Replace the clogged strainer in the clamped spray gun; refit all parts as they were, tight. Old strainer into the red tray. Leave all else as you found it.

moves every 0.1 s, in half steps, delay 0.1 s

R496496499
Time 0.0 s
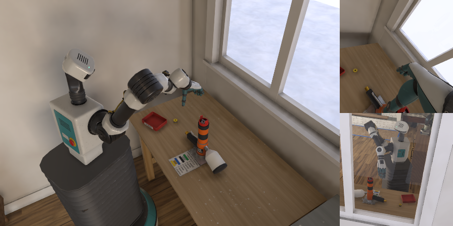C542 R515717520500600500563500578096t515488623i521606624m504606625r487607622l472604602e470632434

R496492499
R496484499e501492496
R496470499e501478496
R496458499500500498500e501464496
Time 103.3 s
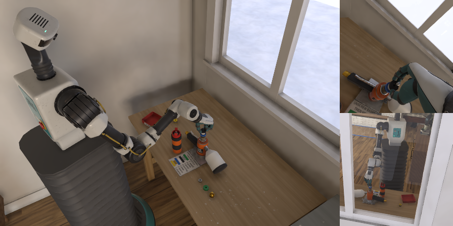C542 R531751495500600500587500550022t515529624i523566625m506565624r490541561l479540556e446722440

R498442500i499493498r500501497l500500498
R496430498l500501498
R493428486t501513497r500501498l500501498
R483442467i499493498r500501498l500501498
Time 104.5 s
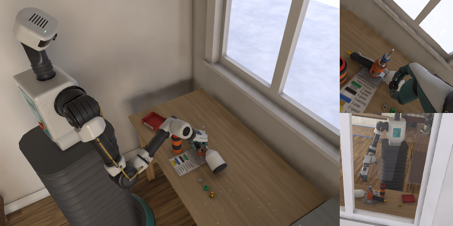C542 R521758469500600500587500550021t515529624i524566625m507565625r490543556l478542551e439726410

R485612465
R487614471
R491614482
R494610490
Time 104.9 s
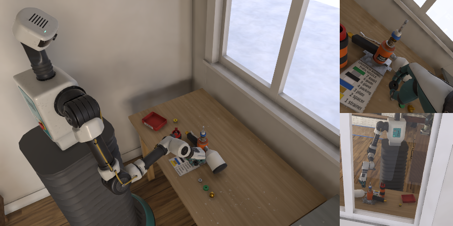C542 R518781462499600500587500550021t515529624i524566625m507565625r490543556l478542551e432727404

R496594496
R498572498
R498540500
R498516502
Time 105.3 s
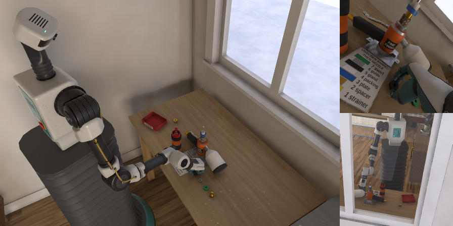C542 R518799460499600500587500550021t515529624i524566625m507565625r490543556l478542551e431728409

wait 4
R500498502
hold
R500498502
hold
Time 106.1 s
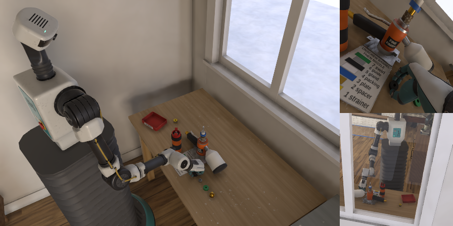C542 R518800461500600500587500550021t515529624i524566625m506565625r490543556l478542551e431728410

hold
R500498502500498500500t501506499i499496500m500497499
R500498502500496500500t501500500i500499500m500499500
R500498502500494500500t500498500i500502500m500502500
R498496500500492500500t500497500i500505500m500505500
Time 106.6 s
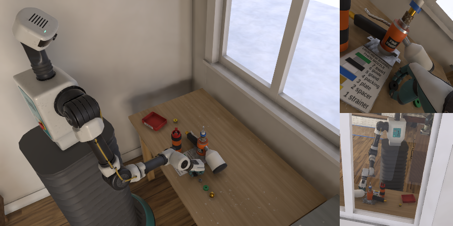C542 R518800461500600500586500551023t516527624i524566626m506565625r490543556l478542551e432728410

R498484500t499493500i500509500m500510500r500499502l500499501
R498464502t499493500i500507500r501497503l501497503
R502430506i500503500r500498506l500499504
R502400510498502500500t500498500m500501500r500499504l501499503
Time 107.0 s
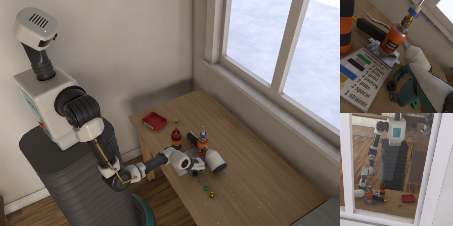C542 R518796461500600501584500554039t515521624i524575625m507574625r490540558l478540553e432728408

R505382518r500500503l501499506
R509380528500502500500r500500502
R514380539500502500500r500500502
R516386547500502500500r500500502
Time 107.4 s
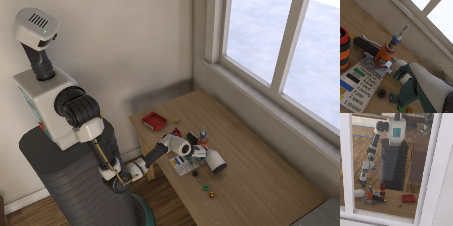C542 R520774465500600500585500553040t515519624i524574626m507575625r490540563l479539559e433727405

R518390555500502500500r500500502
R519392559500502500500r500500502
R523396565
R525402573500502500500r500500501
